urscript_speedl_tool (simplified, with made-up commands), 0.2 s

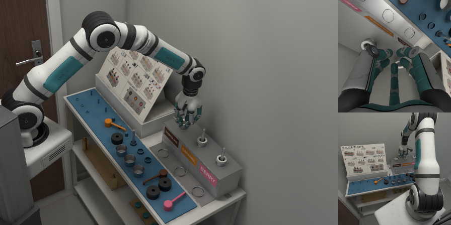R 167 1108 1279, -1 100 0, -29 0 96, 24, tips 0 -20 146, 19 -6 147, 12 16 146, -12 16 146, -19 -6 147. Base. Camera 1330, 6 64 77, 100 -9 0

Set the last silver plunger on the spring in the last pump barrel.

speedl(in_tool([0.172, 0.125, 0.080, 0.00, 0.00, 0.00]), a=5)
rq_move(217)
set_thumb([0.000, 0.000, 0.000])
set_index([0.000, 0.000, 0.000])
set_middle([0.000, 0.000, 0.000])
set_ring([0.000, 0.000, 0.000])
set_little([0.000, 0.000, 0.000])
set_base([0.000, 0.000, 0.00])
